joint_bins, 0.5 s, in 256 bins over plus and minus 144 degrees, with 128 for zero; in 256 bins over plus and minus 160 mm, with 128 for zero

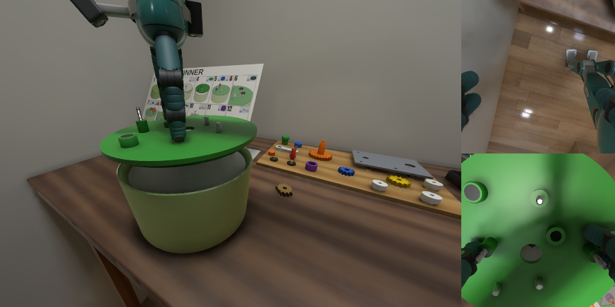R joints 122 13 -90 72 115 -79 46, 399 156 171, 0 1 -100, 83 56 0, 103, tips 0 -62 146, 12 52 148, -12 65 146. L joints 90 128 -55 127 -56 101 -63, 233 419 302, 1 0 -100, -1 -100 0, 112, tips 0 65 146, 12 -64 147, -12 -64 147. Torso joints 477. Base. Head 14 24. Camera 198 22 215, 89 22 -41, 24 -97 0

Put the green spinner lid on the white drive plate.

125 128 128 129 127 130 127 178 128 128 128 128 128 128 128 127 128 128 128 128 128 128 128 128 227 128 128 128 128 128 128 128 128 128 128 128 128 128 128 128
